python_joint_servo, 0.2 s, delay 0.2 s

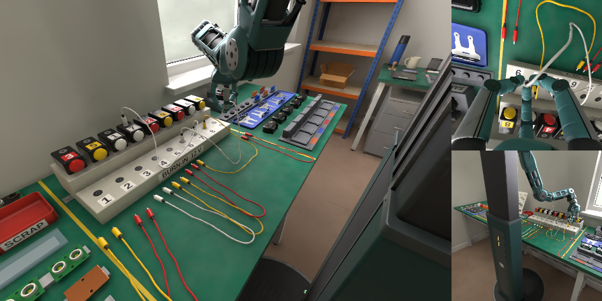R joints 29 17 80 -39 -87 -105, 407 -261 135, -1 0 -100, 27 96 0, 11, tips 0 -13 153, 12 7 152, -12 7 151. Torso joints 830. Base. Camera -12 304 442, 48 -66 -58, -80 -60 2
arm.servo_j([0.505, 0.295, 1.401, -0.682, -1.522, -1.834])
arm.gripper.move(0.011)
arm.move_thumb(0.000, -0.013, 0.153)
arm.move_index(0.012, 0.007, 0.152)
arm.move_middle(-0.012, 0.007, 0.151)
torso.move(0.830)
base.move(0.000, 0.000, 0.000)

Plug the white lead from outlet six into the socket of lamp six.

arm.servo_j([0.426, 0.373, 1.389, -0.627, -1.435, -2.056])
arm.gripper.move(0.000)
arm.move_thumb(0.000, -0.009, 0.150)
arm.move_index(0.007, 0.004, 0.151)
arm.move_middle(-0.009, 0.006, 0.150)
